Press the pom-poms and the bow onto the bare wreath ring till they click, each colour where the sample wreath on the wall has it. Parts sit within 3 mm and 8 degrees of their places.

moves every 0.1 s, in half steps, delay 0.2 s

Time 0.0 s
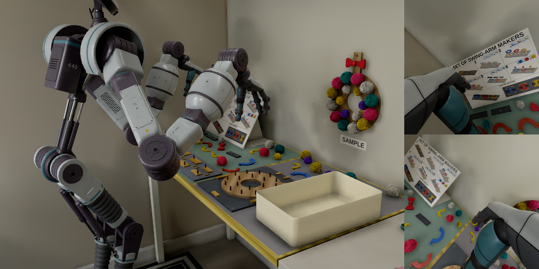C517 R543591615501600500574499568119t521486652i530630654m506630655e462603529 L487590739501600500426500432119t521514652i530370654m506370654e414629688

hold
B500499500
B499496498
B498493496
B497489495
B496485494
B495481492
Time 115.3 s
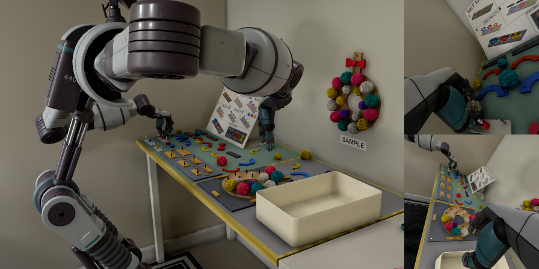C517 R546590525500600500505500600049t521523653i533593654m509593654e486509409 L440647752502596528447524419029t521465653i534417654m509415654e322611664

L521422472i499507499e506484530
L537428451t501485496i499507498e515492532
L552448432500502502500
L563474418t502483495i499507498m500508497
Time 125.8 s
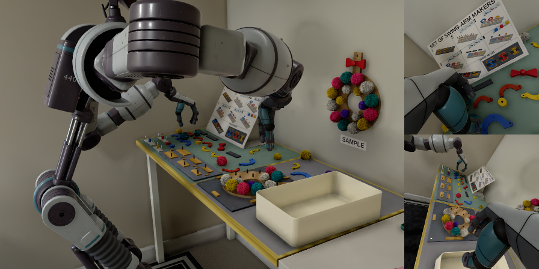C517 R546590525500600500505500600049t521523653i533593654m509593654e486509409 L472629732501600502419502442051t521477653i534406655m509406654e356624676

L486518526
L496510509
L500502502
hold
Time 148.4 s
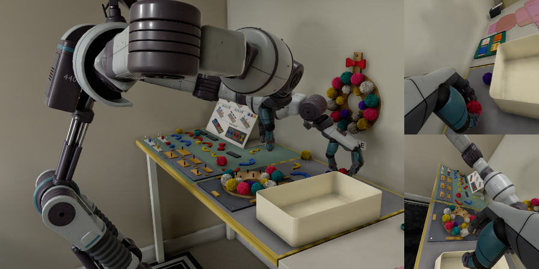C517 R546590525500600500505500600049t521523653i533593654m509593654e486509409 L619635570501600500411501545025t521465653i533420654m509420653e502568647

L416492549500516502500t502478494m499510497e450506598
L400500519500516502500e451510583
L393500493500518502500e454512570
L393502476500518502500e461512555
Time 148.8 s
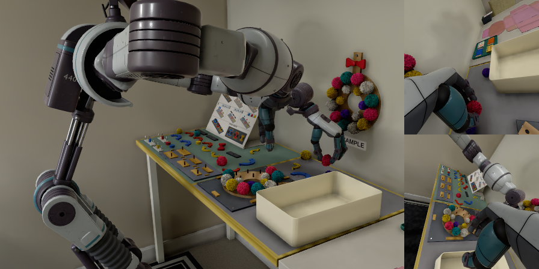C517 R546590525500600500505500600049t521523653i533593654m509593654e486509409 L606628582501600501416501555024t521465653i533421654m509420654e494566667

L394504469499516504500e463526539
L397504465499516504500e463530529
L399510466499516504500e468526526
L411526468500516502500e473524521
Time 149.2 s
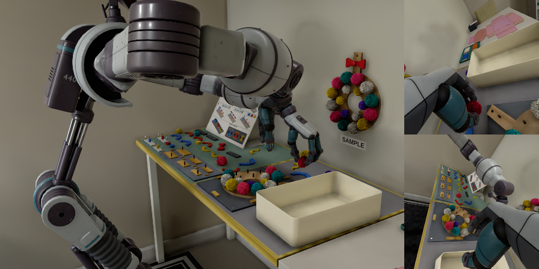C517 R546590525500600500505500600049t521523653i533593654m509593654e486509409 L584628579501600500423501564023t521464653i533421654m509420654e485569680

L426542474500514502500e477528513
L456542484500510502500e483524504
L481538494e490518498
L495522497500502502500
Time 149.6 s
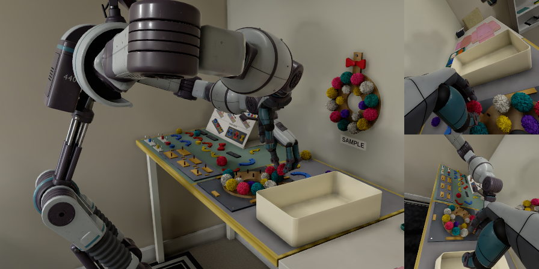C517 R546590525500600500505500600049t521523653i533593654m509593654e486509409 L565633573501600500431501572023t521464653i533421654m509420654e478575684

hold
hold
L500500500
Lt501475492i499512497m499512496
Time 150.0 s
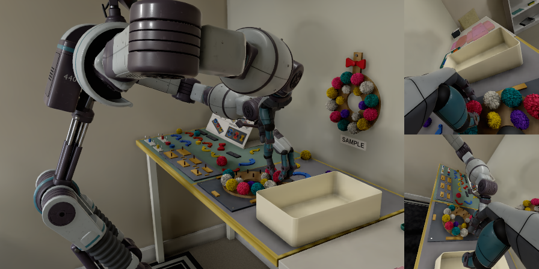C517 R546590525500600500505500600049t521523653i533593654m509593654e486509409 L562638572500600500433500574023t521464653i533421654m509420654e477578684

L498504498t502471490i499514496m499513495
L495506495t502470489m499514494
L495508495t503469489i498515495m500515494
L498510500
L500510500
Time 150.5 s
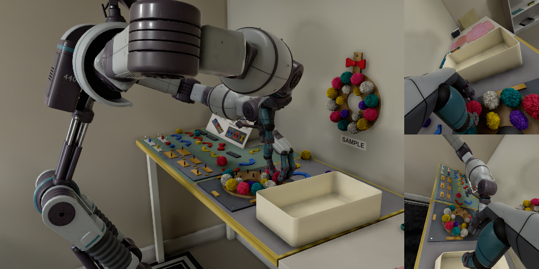C517 R546590525500600500505500600049t521523653i533593654m509593654e486509409 L562639571500600500433500574022t520464653i534422654m508421654e477578684

L500510500
L500512500
L500516500
L500520500t506469489i498513496
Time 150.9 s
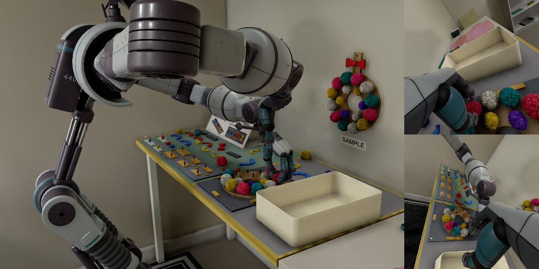C517 R546590525500600500505500600049t521523653i533593654m509593654e486509409 L561640571500600500433500574021t519464652i534423654m510421654e477579683

L500524500
L500528502
L500532502
L504502501500500500500
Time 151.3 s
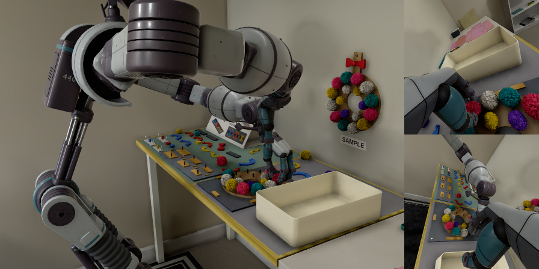C517 R545590525500600500505500600049t521523653i533593654m509593654e486509409 L561640571501600500433501574021t519463652i533423654m510422653e476579683

L502502500
Li498515495m498515494
R500500500
L500496500500500500500
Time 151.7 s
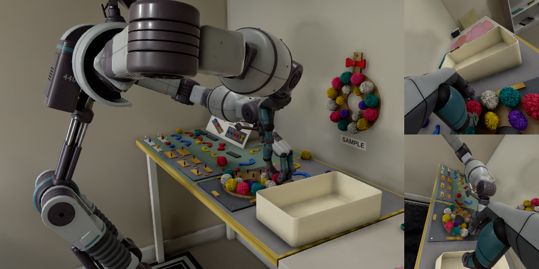C517 R546590525500600500505500600049t521523653i533593654m509593654e486509409 L562641571501600500433500574022t519464653i534422654m510421654e476580683

hold
L500500500
L500504502
L500508502
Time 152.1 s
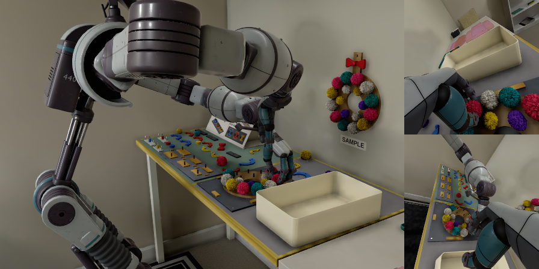C517 R546590525500600500505500600049t521523653i533593654m509593654e486509409 L562640571501600500433500574023t520465653i534421654m509421654e476580683

L498510500
L498512500
L500512500
L500514500t504467488
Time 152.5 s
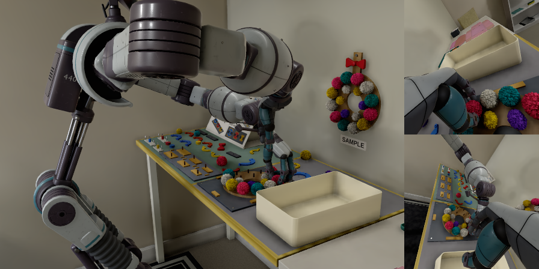C517 R546590525500600500505500600049t521523653i533593654m509593654e486509409 L562642571500600500433500574025t520466653i535421655m508420655e476580683

L500518500
L498520502
L498526502
L498530502
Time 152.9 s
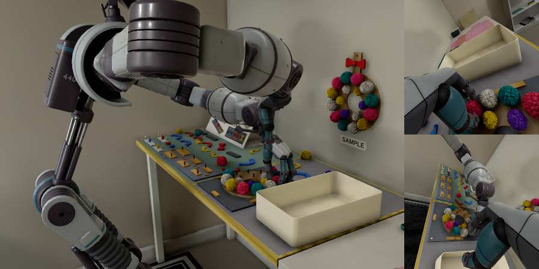C517 R545590525500600500505500600049t521523653i533593654m509593654e486509409 L562642571501600500433501574027t520467653i535421655m508420654e476581683

L498534502
L498538502
L498542502
L504504501500500500500
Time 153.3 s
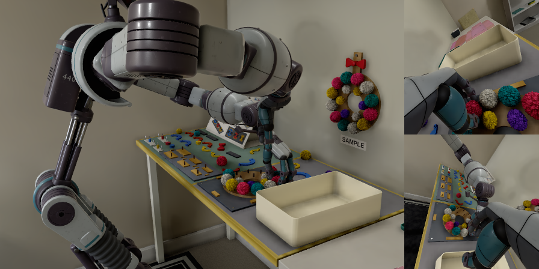C517 R545590525500600500505500600049t521523653i533593654m509593654e486509409 L562643571502600500433501574028t519468653i535421654m508420654e476581683

hold
L504506499
R500500500
hold
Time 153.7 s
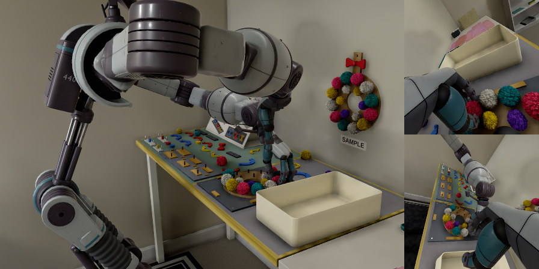C517 R546591525500600500505500600049t521523653i533593654m509593654e486509409 L562642571502600500433501574028t519469653i535421654m508419654e476582683

hold
L502502500
hold
hold
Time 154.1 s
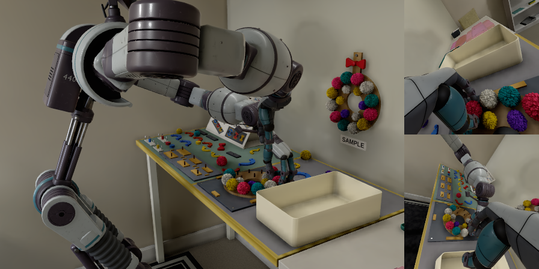C517 R546590525500600500505500600049t521523653i533593654m509593654e486509409 L562642571502600500433502574028t519469653i535421654m508419655e476582683

hold
hold
L500500500
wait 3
Lt503478495i498510497m500511496
Lt501496500i500502500m500502500
Lt500501500i500499500m500499500
hold
Lt500500499i499499499m500499499
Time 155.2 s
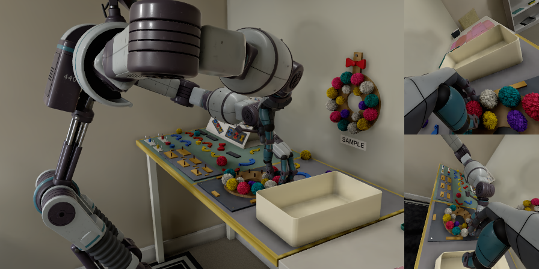C517 R546591525500600500505500600049t521523653i533593654m509593654e486509409 L562642571502600500433502574030t519470653i536420655m508419655e476582683

Lt500500499
Lt500503500i500496500m500496500
Lt501506500i499490500m501492500
Lt502504500m501492500
Lt502500500i499496500m501497500
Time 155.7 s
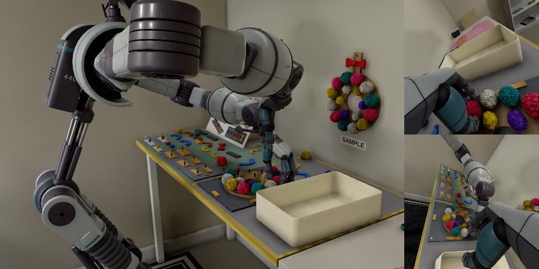C517 R546591525500600500505500600049t521523653i533593654m509593654e486509409 L562642571502600500433501574035t519472653i535418654m508416654e475582683

L500496500
L500482500
L507466504
L522452511500498500500
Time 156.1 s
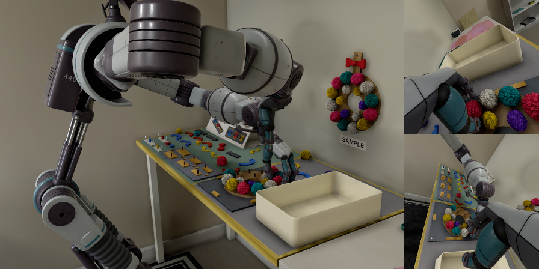C517 R546591525500600500505500600049t521523653i533593654m509593654e486509409 L562642571502600500433501574045t521475653i534410654m509410655e476582683

L543454520500496502500t501497500i500502500m500503500
L568470533500496502500i499501500m500501500
L587488544500494502500t501489498i499505499m500505498e526474485
L594498547500494500500t500499500i500502500m500502500
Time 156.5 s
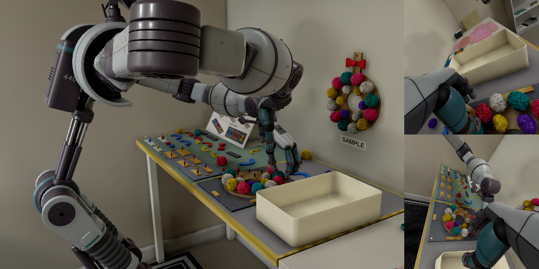C517 R546591525500600500505500600049t521523653i533593654m509593654e486509409 L567633573502600500432501573043t521474653i534410654m509411655e478577683

L594498547500494500500t500497500i500502500m500503500
L592502547500494500500t499504501i500498501m500499501
L592498547500494500500i500500501e532484464
L592500547502494500500m500499500e533482460
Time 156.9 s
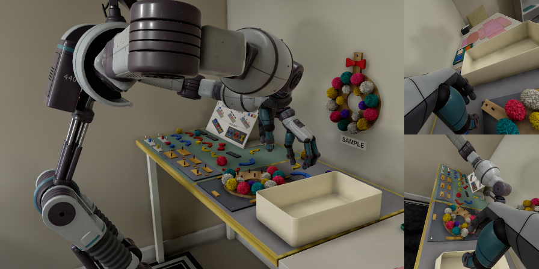C517 R546591525500600500505500600049t521523653i533593654m509593654e486509409 L586632583500600499429500570034t522468652i534414654m509414654e484573679

L590500546502492498500i500501500e534486456
L581508540e531492453
L566508533500496498500e526494455
L546512522500496498500e518498463
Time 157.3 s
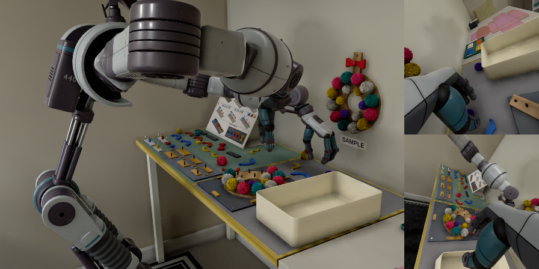C517 R546591525500600500505500600049t521523653i533593654m509593654e486509409 L606631593499600500426499567037t521471653i534413655m509413654e491570669

L528512514e511500478
hold
L502502502
hold
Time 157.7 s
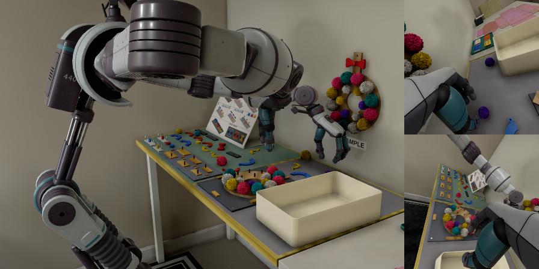C517 R546591525500600500505500600049t521523653i533593654m509593654e486509409 L617634598499600499424500565037t521471653i533414655m509413654e495569661

hold
L496518491
L494536482t500499500i500503500m500501500
L494554482t500495500i500506500m500505500
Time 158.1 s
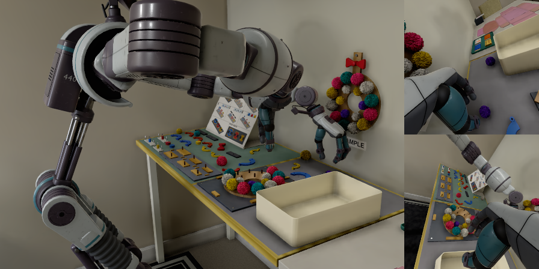C517 R546591525500600500505500600049t521523653i533593654m509593654e486509409 L617634598500600500424500565037t521471653i533414655m509413654e495569661

L498560491i500506500
L498554498t500496500i500506499m500505500
L498538500t500496500i500506499m500505500
L500518500i500505500m500505500
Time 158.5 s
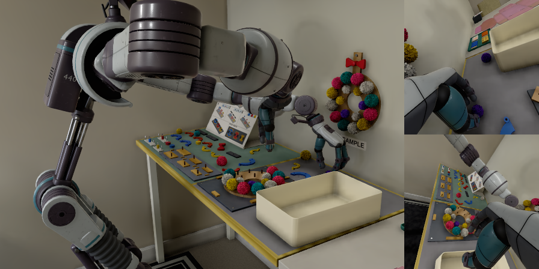C517 R546591525500600500505500600049t521523653i533593654m509593654e486509409 L616644595500600500424500565029t521467653i534419655m509417654e495574658

Lt500501500i500499500m500501500
Lt500497500i500499500
Lt501493498i500501499m500502499
Lt501490498i499504499m500504499
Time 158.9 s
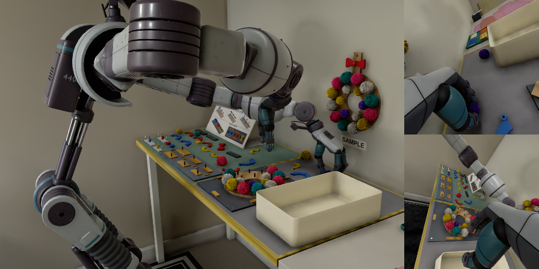C517 R546591525500600500505500600049t521523653i533593654m509593654e486509409 L616648595500600500424500565023t521466653i534423655m509422655e494577656

hold
L500500500t501491498i499505499m500505498
L500486500
L498468500500498500500m500505498e502478517
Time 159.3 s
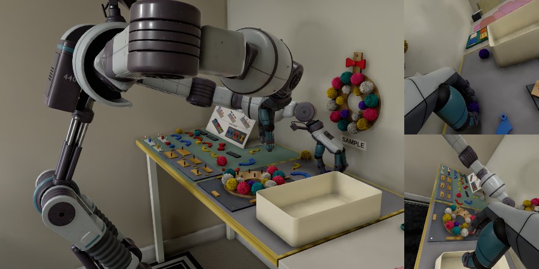C517 R546591525500600500505500600049t521523653i533593654m509593654e486509409 L616649595500600500424500565020t522463653i533423654m509422654e494577656

L492450500500494500500
L482442500500488500500
L464446498500478500500
L447450497500468500500
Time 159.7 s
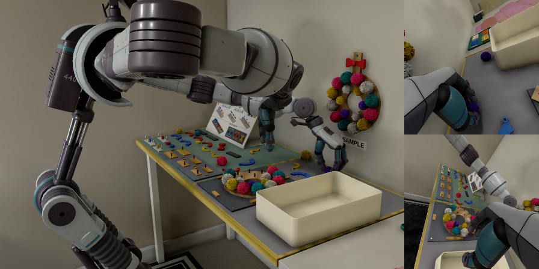C517 R546591525500600500505500600049t521523653i533593654m509593654e486509409 L616642595500600500423500563019t522463653i533424654m509422654e494573660

L433464498500464502500
L425482496500464502500
L421492495498464500500e462508551
L421498495498464500500
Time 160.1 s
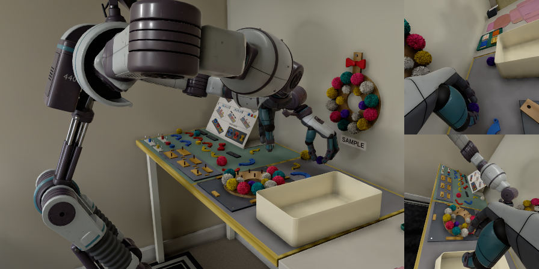C517 R546591525500600500505500600049t521523653i533593654m509593654e486509409 L605632595500600500411500546019t522463653i533424654m509423654e488569673

L421500495500464502500
L419502495500464502500
L421502495502464502500e474522517
L421504495502462502500e479522512
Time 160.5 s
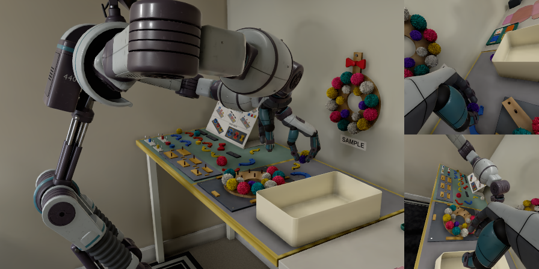C517 R546591525500600500505500600049t521523653i533593654m509593654e486509409 L588631594501600499402501520019t522462653i533424654m509423654e480573683

L421500495502462502500e482524506
L419504495501464504500e481528502
L421500495502464502500e484526499
L419502495502464502500e487528493
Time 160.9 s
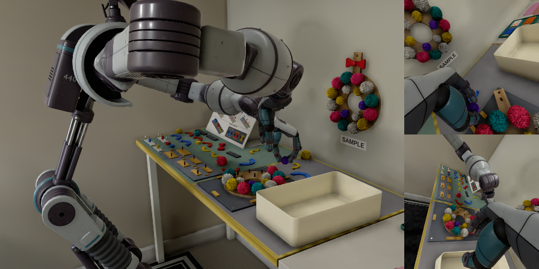C517 R546591525500600500505500600049t521523653i533593654m509593654e486509409 L571631593501600499400501493018t522462653i533424654m509423654e474579686

L419504495502464502500e490530490
L422504493501464504500e491532484
L422506493501464504500t500491498i500504499e492536480
L421512495502464502500e491540477
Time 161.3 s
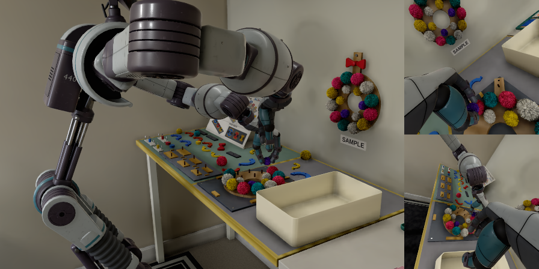C517 R546591525500600500505500600049t521523653i533593654m509593654e486509409 L553631593501600499406501467018t522462653i533424654m509423654e470585686

L426522494502464502500e490544473
L436532494501466504500e488546471
L458536495503476505500
L480534498503486503500
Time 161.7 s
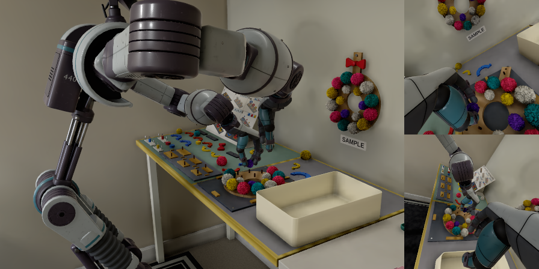C517 R546591525500600500505500600049t521523653i533593654m509593654e486509409 L537633592502600498418501443018t521462653i534425654m509423654e467594683

L494522499502494502500
hold
hold
hold
